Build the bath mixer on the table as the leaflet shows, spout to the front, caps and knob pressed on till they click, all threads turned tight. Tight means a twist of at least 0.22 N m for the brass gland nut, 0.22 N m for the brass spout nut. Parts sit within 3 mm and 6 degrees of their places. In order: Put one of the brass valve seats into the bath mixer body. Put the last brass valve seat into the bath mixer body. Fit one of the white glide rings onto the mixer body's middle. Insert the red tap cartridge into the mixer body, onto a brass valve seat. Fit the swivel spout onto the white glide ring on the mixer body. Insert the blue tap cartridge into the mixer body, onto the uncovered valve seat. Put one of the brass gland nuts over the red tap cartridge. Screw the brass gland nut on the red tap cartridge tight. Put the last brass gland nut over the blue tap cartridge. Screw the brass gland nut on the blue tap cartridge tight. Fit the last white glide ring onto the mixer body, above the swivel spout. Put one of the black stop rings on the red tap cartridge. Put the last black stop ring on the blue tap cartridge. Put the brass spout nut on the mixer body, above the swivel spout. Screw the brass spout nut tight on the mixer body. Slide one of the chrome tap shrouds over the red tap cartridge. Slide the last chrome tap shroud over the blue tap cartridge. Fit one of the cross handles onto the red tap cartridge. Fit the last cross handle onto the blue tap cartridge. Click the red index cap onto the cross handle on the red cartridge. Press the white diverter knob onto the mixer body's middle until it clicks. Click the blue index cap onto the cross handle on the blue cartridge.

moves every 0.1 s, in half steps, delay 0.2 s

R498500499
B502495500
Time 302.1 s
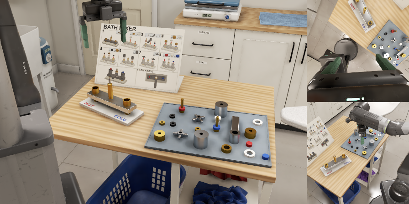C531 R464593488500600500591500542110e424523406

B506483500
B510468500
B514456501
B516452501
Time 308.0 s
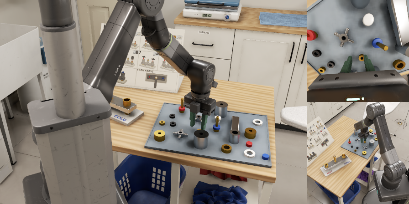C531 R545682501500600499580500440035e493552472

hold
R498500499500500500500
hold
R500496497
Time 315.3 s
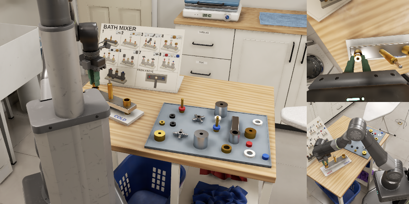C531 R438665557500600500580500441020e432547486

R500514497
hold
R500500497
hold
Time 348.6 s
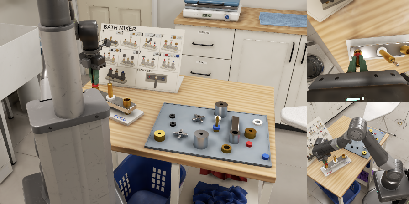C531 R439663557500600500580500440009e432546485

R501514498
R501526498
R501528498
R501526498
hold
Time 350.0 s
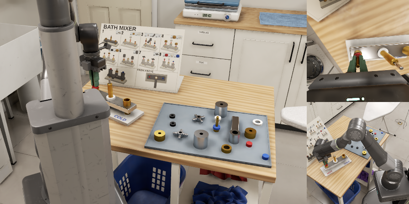C531 R439665557500600500580500441009e432547486

hold
R501498498500500500540
R501498498500500500540
R501498498500500500540
R500498497500500500539
hold
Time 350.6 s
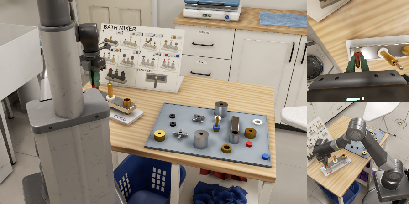C531 R439665557500600500580500441025e432547486

hold
R500490497
R500466497
R503442497
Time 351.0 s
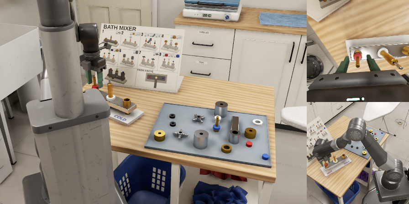C531 R439665557500600500580500441054e432547486

R507428495
R522430487
R551446470
R578464456
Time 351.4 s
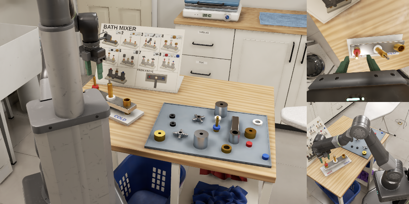C531 R440653557500600500580500441054e433543481

R592480449500504500500
R596490447500512500500
R597498446498520499500
R597502446500526497500
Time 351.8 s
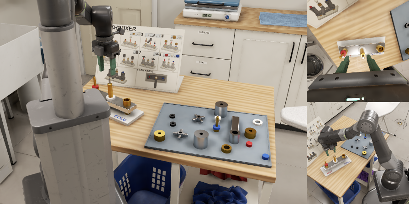C531 R457646547499600500579501439054e440537472

R599506444501528498500
R599506444500528500500
R597508446500528500500
R597510446498526499500
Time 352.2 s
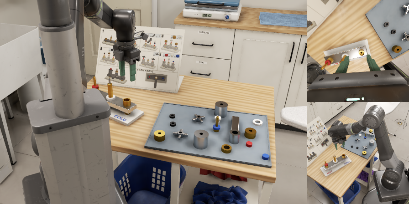C531 R479647536500600500566501425054e449534467

R596512447498526499500
R596514447500528497500
R597514446501528498500
R596514445500528500500
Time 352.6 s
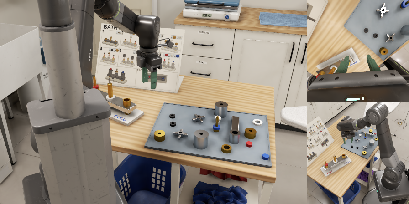C531 R500650525499600500549500413054e458534464

R595514446498528499500
R596516447498526499500
R596518447501526498500
R596518447501528498500
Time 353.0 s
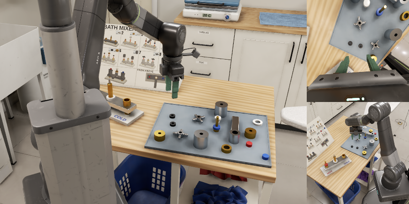C531 R522653513500600500529500404054e469536463

R595518449498528499500
R595520449498528499500
R593522448501526498500
R595522446501526498500
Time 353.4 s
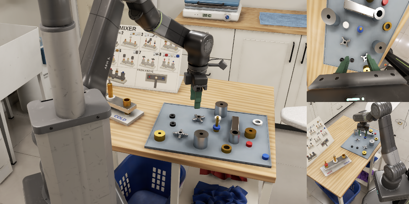C531 R543657502500600500509500400054e481540462

R593524448498528499500
R591528451498528499500
R583532454500524500500
R565534463500520500500
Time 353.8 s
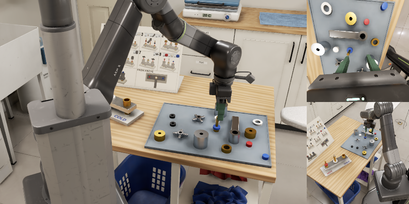C531 R564663491500600500488500401054e495547460

R535532480500512497500
R511526493500506497500
R501512498
hold
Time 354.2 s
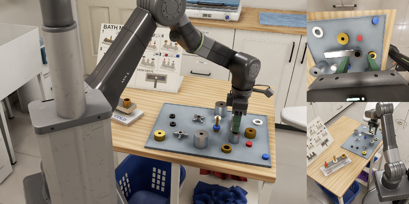C531 R576670484500600500476500403054e506554459

hold
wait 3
R496500502
hold
hold
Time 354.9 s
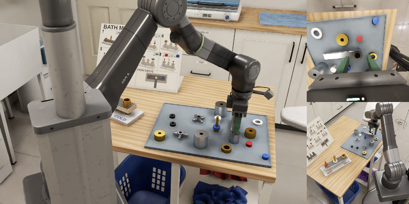C531 R576671484500600500475500403054e507555460

R497498500
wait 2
R500512500
R500530500
R499536502
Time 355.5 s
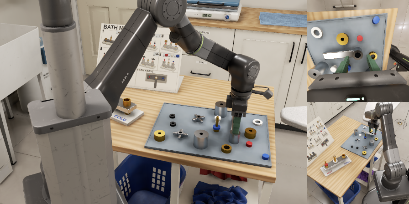C531 R576672485500600500475500403054e507555460

R497532500
R497518500
R498506499
hold
